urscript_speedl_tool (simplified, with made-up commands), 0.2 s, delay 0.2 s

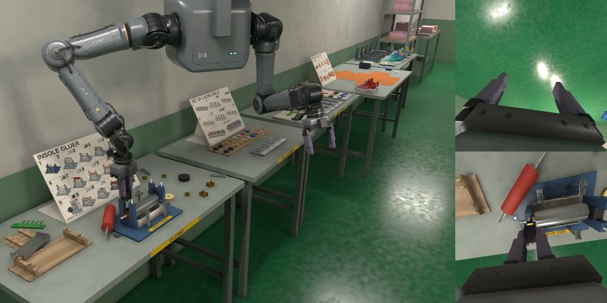R -370 742 1378, 0 100 0, 53 0 85, 22. L 373 581 1459, 23 94 -27, 89 -9 45, 94. Base. Camera 908, 1 38 92, 100 -2 0

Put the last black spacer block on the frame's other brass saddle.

right: speedl(in_tool([-0.003, -0.002, 0.022, 0.01, 0.04, 0.00]), a=5)
right: rq_move(227)
left: speedl(in_tool([0.000, 0.000, 0.000, 0.00, 0.00, 0.00]), a=5)
left: rq_move(0)
set_base([0.000, 0.000, 0.00])
